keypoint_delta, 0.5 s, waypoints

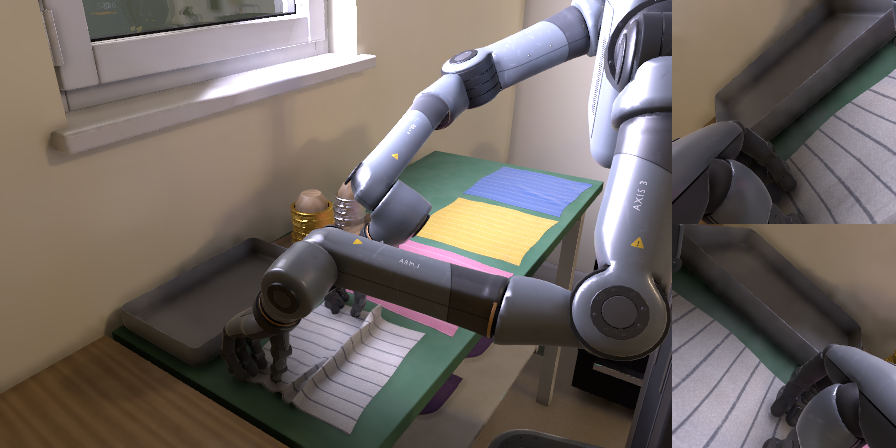R 1 547 812, 3 100 -1, -83 3 55, 20, tips 17 27 123, 25 63 124, 6 65 124, -14 66 121. L -120 547 656, 3 100 -1, 77 -3 -64, 20, tips 17 -27 124, 25 -64 124, 6 -64 124, -14 -66 121. Base. Camera 1344, -1 43 90, 100 3 0

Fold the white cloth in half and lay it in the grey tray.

R485503512506500495496500503t500500500i501508501m500504501r500499500 L488503510505499497496500504t500500500i500494502m500494502r500500500
